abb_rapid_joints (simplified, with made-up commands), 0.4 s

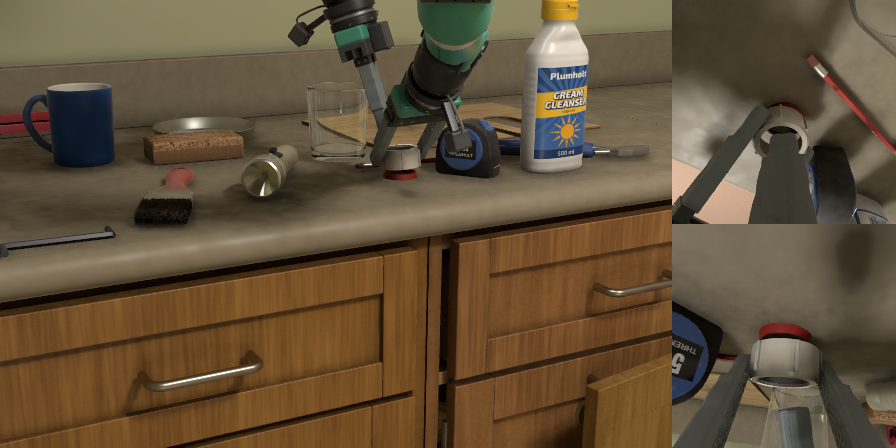R joints -29 29 45 31 -34 -47, 451 135 1079, 44 58 -68, -83 56 -6, 54. L joints 4 32 65 -163 92 106, 449 156 1114, 10 -29 -95, 95 31 0, 0. Torso joints 593. Base. Camera -663 -575 1349, 78 57 -27, 59 -81 0
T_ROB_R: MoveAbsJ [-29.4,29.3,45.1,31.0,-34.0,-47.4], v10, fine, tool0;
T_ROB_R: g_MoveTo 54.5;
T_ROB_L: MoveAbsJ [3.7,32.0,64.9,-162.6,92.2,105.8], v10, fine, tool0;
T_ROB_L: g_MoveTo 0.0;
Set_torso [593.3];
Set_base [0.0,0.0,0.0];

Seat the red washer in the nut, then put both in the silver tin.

T_ROB_R: MoveAbsJ [-33.9,32.1,42.4,12.8,-33.8,-34.6], v200, fine, tool0;
T_ROB_R: g_MoveTo 44.5;
T_ROB_L: MoveAbsJ [2.6,33.1,56.5,-162.6,84.8,104.7], v100, fine, tool0;
T_ROB_L: g_MoveTo 0.3;
Set_base [-0.1,0.0,0.0];
